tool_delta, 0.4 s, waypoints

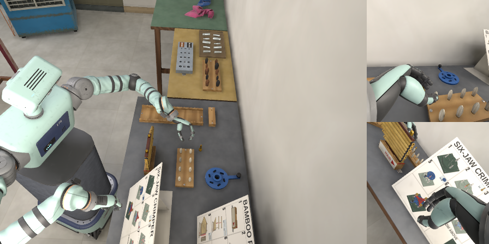R -233 939 322, 0 100 0, 98 0 18, 20, tips 12 23 104, 18 56 105, 3 56 105. L 58 966 664, 13 62 -77, -99 7 -12, 21, tips 12 -22 104, 18 -56 105, 3 -56 105. Base. Camera 1063, 4 78 62, 100 -5 0

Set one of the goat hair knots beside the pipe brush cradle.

R500500501t500500500m500500500 L470486522506505486501t500500500i500499500m500500500 B500499500
